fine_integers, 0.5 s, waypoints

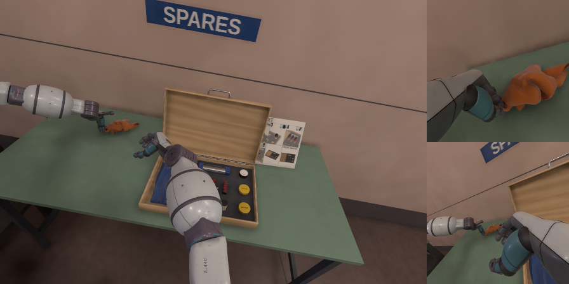R 689 -59 308, -35 74 -57, 90 43 0, 49, tips 21 24 153, 30 93 154, 6 93 154. L 836 472 36, 0 0 -100, -52 -86 0, 0, tips 22 -49 154, 31 -64 155, 9 -55 151. Base. Camera 296 -562 928, 67 31 -67, 52 -84 13
68879,-5932,30766,-11996,-19031,-6331,4908,2084,2362,15321,2980,9295,15435,585,9324,15442,83564,47164,3557,-30244,8449,11,0,2179,-4901,15352,3069,-6401,15538,878,-5496,15083,0,0,0

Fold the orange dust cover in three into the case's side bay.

68860,-5914,30798,-11995,-19036,-6339,4912,2093,2335,15323,2979,9299,15433,588,9274,15437,83303,45740,10486,-30032,9144,6,53,2684,-8833,13424,2754,-3458,14148,676,-4900,14738,6,-10,3
